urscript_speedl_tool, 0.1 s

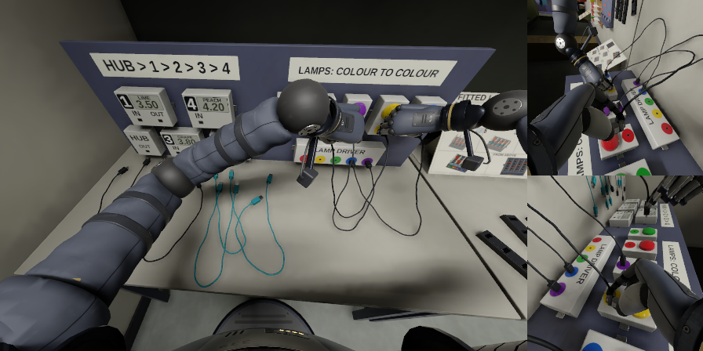R 369 309 456, 5 67 74, -100 0 7, 3, tips 16 34 124, 16 59 126, 7 46 63, -10 43 56, -22 42 51. L 169 263 363, 6 67 74, -100 0 7, 4, tips 17 -32 124, 17 -58 126, 7 -45 63, -10 -43 56, -22 -42 51. Base. Head 0 48. Camera 1331, 0 74 67, 100 0 0

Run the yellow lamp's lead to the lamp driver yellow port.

speedl(in_tool([0.000, 0.000, 0.000, 0.00, 0.00, 0.00]), a=5) # right
rq_move(247) # right
set_thumb([-0.004, -0.077, 0.021]) # right
set_index([-0.009, 0.082, 0.025]) # right
set_middle([0.000, 0.000, 0.000]) # right
set_ring([0.000, 0.000, 0.000]) # right
set_little([0.000, 0.000, 0.000]) # right
speedl(in_tool([0.000, 0.000, 0.000, 0.00, 0.00, 0.00]), a=5) # left
rq_move(255) # left
set_thumb([-0.013, 0.000, 0.000]) # left
set_index([0.000, 0.000, 0.000]) # left
set_middle([0.000, 0.000, 0.000]) # left
set_ring([0.000, 0.000, 0.000]) # left
set_little([0.000, 0.000, 0.000]) # left
set_base([0.000, 0.000, 0.00])
set_head([0.00, 0.00])
